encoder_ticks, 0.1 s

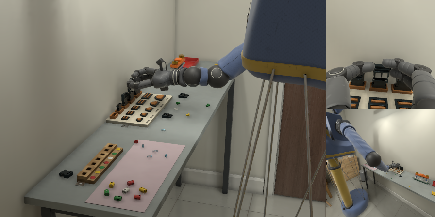R joints 1 61 -48 98 38 -9 140, 749 -518 106, 99 5 -16, 6 -99 10, 27, tips 0 -26 160, 15 12 154, -15 34 163. Torso joints 880. Base. Camera -73 1279 722, 33 -88 -35, -93 -36 1
2064,2743,1505,3161,2477,1945,3643,27,0,-26,160,15,12,154,-15,34,163,880,0,0,2048

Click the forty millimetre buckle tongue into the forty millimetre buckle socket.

2063,2738,1506,3157,2479,1944,3642,12,0,-10,150,15,12,154,-15,8,150,881,0,0,2048
